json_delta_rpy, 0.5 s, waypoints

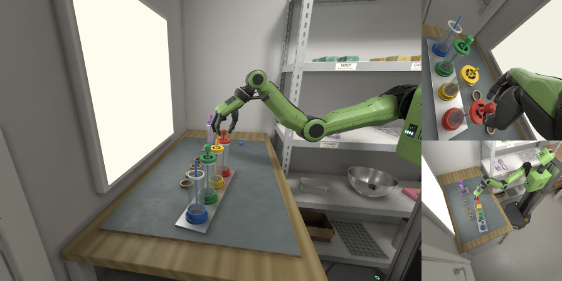R 721 -72 206, 13 -21 -97, 87 50 1, 33, tips 13 22 124, 23 69 125, 3 71 125, -10 41 59. Base. Camera 656 651 412, 15 -94 -32, -99 -16 0

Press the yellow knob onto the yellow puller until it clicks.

{"arm": {"position": {"x": 1.0, "y": -2.0, "z": 4.4}, "rotation": {"roll": -0.2, "pitch": 0.2, "yaw": -0.1}, "grip": 0.37, "thumb": {"thumb_x": 1.0, "thumb_y": -1.8, "thumb_z": -0.1}, "index": {"index_x": 0.0, "index_y": 3.0, "index_z": 1.0}, "middle": {"middle_x": 1.5, "middle_y": 1.1, "middle_z": -0.1}, "ring": {"ring_x": 0.6, "ring_y": -0.8, "ring_z": 7.0}}, "base": {"forward": 0.1, "left": 0.0, "turn_left": 0.0}}
